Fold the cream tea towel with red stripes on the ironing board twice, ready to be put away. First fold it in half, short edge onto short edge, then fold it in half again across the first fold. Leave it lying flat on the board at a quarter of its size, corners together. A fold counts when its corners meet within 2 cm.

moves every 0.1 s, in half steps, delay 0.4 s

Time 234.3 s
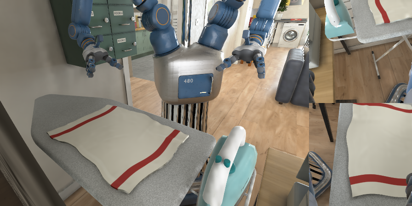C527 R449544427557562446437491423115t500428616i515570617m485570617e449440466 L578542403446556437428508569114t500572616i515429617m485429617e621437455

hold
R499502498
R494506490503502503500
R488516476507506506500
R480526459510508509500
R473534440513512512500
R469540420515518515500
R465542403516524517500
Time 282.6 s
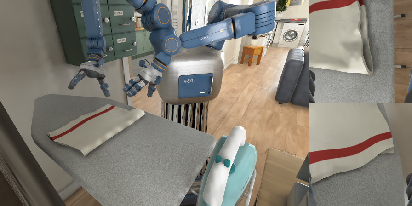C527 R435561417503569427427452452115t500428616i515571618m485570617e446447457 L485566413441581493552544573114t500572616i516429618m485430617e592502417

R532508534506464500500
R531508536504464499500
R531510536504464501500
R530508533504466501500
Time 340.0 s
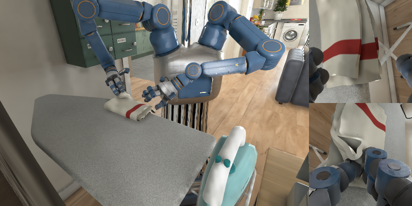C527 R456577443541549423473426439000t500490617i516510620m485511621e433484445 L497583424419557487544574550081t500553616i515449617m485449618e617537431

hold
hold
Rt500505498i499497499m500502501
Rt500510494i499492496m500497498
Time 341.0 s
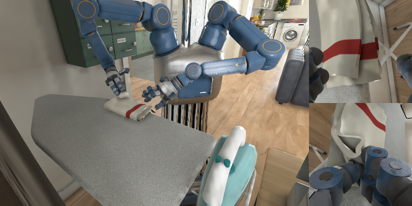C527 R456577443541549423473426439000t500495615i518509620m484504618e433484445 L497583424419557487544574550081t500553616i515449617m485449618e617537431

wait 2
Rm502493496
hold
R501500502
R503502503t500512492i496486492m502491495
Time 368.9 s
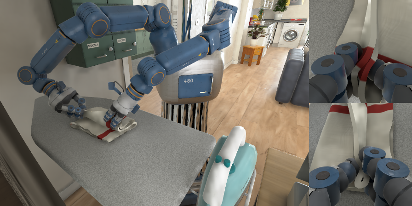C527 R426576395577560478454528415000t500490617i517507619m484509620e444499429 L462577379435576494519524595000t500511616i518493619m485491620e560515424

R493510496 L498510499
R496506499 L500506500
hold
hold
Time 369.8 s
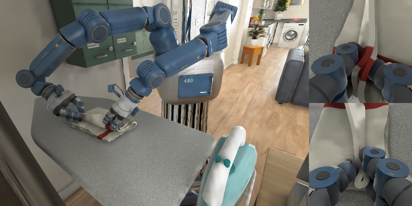C527 R425578394577560478454528415000t500490617i517507619m484509620e443504430 L462579379435576494519524595000t500511616i518493619m485491620e558516426

hold
hold
R498498501
hold
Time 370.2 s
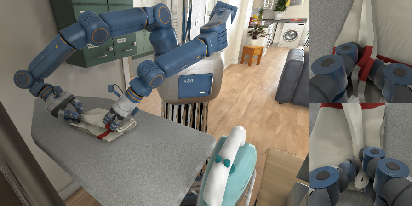C527 R424579392577560478454528415000t500490617i517507619m484509620e442506431 L462579379435576494519524595000t500511616i518493619m485491620e558516426

hold
R498496501 L502498501
R498494501t500509493i498495497m500493496 L502496501t500491493i497505497m500507496
R498492501t500491500i498511501m500509500 L501492498t500508499i497490501m500491499
R496490501t500476501i498526499m500522499 L501490498t500523500i497475499m500477499
R496482501t500474500i498528498m501526499 L501482498t500525501i497474499m500474498
R500472500t500480499i499524498m501520499 L500472500t500518500i498476498m500478498
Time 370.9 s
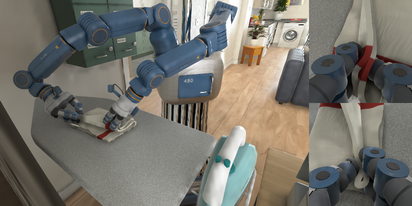C527 R424579392577560478454528415000t500490617i517507619m484509620e442506431 L462579379435575494519524595000t500511616i518493619m485491620e558516425

R502456501t500489498i499514498m500514498 L499456502t500511499
R503442505 L503442505
R511436513i500503500m500504499 L511434513
R520434524t500499500 L518432524i500498500e547446480
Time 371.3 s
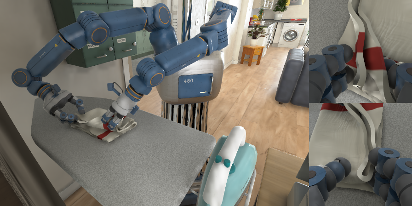C527 R423576392577560478454528416034t500470617i516526618m485527619e443503431 L462576379435576494519524595033t500530617i516475619m485473619e558514425

R527434537 L527436537
R530442542 L530444542
R519466528 L519466528
R506488510
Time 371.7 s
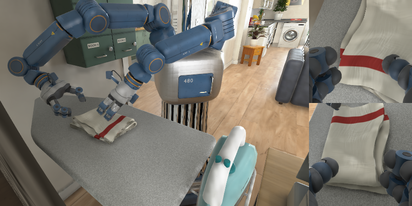C527 R424564393577560478454527416051t500463616i515536617m485536617e446488428 L463563380435576494519524595051t500537616i515464618m485464617e565503421

hold
hold
R502500501
L501498502
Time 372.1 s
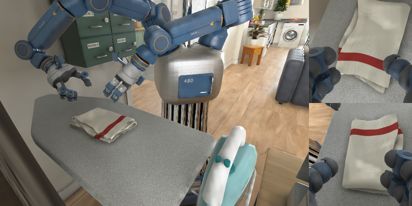C527 R429554400576561478454527416051t500462616i515536618m485536617e450477428 L468554387435575494519524595051t500538616i515463618m485464617e573494419

R504514499
R510540493
R518558488
R524566488
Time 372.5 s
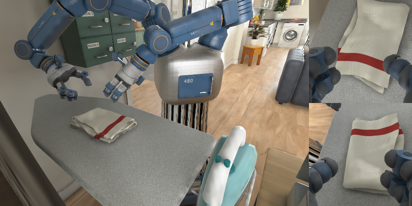C527 R429554400577560478454528415052t500462616i515536618m485536617e450478428 L468554387435576494519524595051t500538616i515463618m485464617e572495419

R524562490
R519554493
R512542495
R507528498
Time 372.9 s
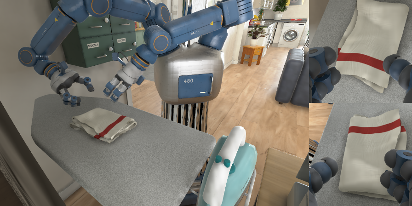C527 R432563398577560478454528415052t500462616i515536618m485536617e450484426 L468554387435576494519524595051t500538616i515463618m485464617e572495419

R502516501
R499510502
R495506505
R490502507
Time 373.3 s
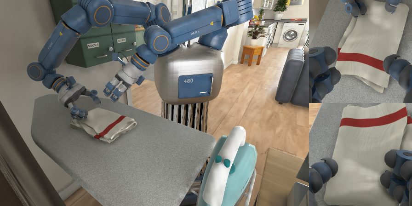C527 R436574397577560478454528415052t500462616i515536618m485536617e450491424 L468554387435576494519524595051t500538616i515463618m485464617e572495419

R487500511
R486498513
R489498509
hold
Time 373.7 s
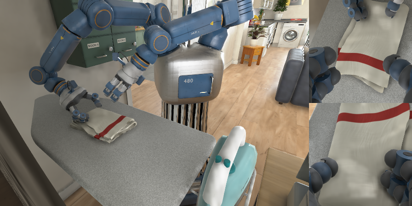C527 R435576397577560478454528415052t500462616i515536618m485536617e449492425 L468554387435576494519524595051t500538616i515463618m485464617e572495419

hold
hold
R499502502
R497506503
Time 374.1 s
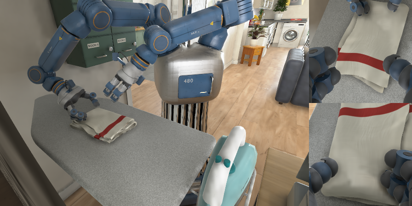C527 R432576399577560478454528415052t500462616i515536618m485536617e448493426 L468554387435576494519524595051t500538616i515463618m485464617e572495419

R495504505
R492502506
R491500508
R491500508
hold
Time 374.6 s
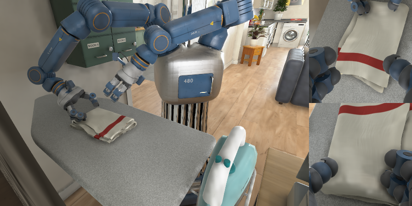C527 R432577399577560478454528415052t500462616i515536618m485536617e447494426 L468554387435576494519524595051t500538616i515463618m485464617e572495419

R498500501m499501500
Rm498501500
hold
hold
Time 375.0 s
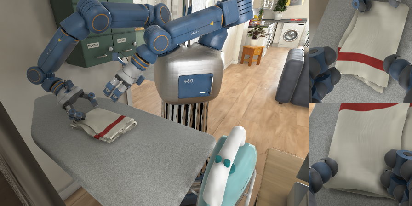C527 R430577401577560478454528415052t500462616i515536618m486536617e446495427 L468554387435576494519524595051t500538616i515463618m485464617e572495419

R495498505
R490496507
R490490507 L503498503
R491480508 L509494507
R495458511 L520492510
R496438515 L529490516
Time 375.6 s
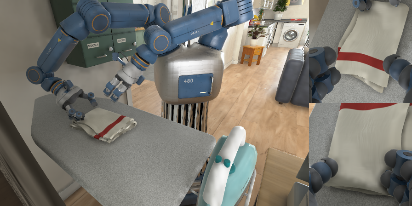C527 R429577401577560478454528415052t500462616i515536618m485537617e446495427 L468554387435576494519524595051t500538616i515463618m485464617e572495419

R499424527m501500500 L541488524e545478494
R503420540 L548486530
R509426557 L551488533
R513434570 L553490534
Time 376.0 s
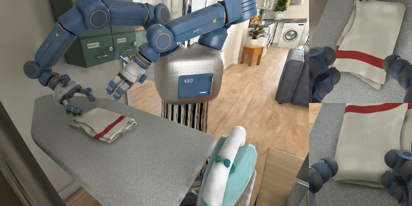C527 R428568404577561478454528416052t500462616i515536618m484537617e446488428 L471553389435576494519524595051t500538616i515463618m485464617e577491419

R518446582 L549492531
R523460586 L542494529
R523476581 L533498522
R520486570 L523500515
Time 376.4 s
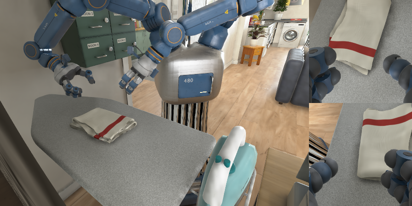C527 R429552415576561478454527416052t500462616i515536618m485537617e449472431 L482550396435575494519524595051t500538616i515463618m485464617e588484419

R511494541 L512502508
R504498514
hold
hold
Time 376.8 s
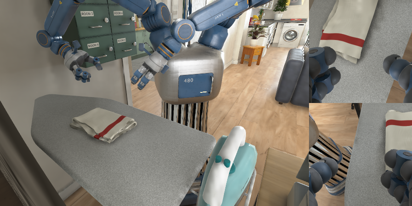C527 R434546432576560478454527416052t500462616i515536618m485537617e450462436 L490550401435575494519524595051t500538616i515463618m485464617e594478420

hold
hold
R500500500 L498498501
hold
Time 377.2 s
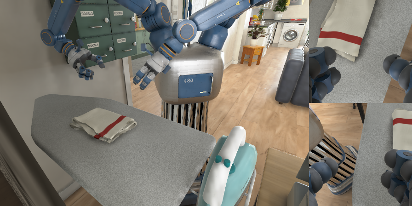C527 R434546434577560478454528415052t500462616i515536618m485537617e450462436 L490550401435576494519524595051t500538616i515463618m485464617e595478420

L500498500
hold
hold
hold
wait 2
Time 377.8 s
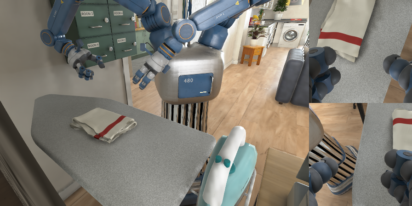C527 R434546434577560478454528415052t500462616i515536618m485537617e450462436 L490549401435576494519524595051t500538616i515463618m485464617e595478420

hold
hold
hold
hold
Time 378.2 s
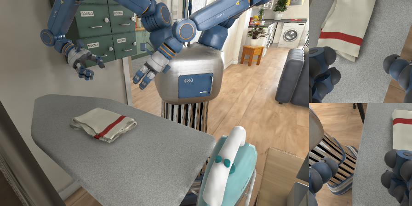C527 R434546434577560478454528415052t500462616i515536618m485537617e450462436 L490549401435576494519524595051t500538616i515463618m485464617e595478420

hold
hold
hold
hold
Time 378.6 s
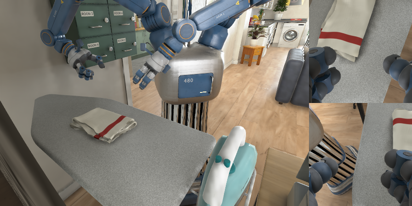C527 R434546434577560478454528415052t500462616i515536618m485537617e450462436 L490549401435576494519524595051t500538616i515463618m485464617e595478420

done
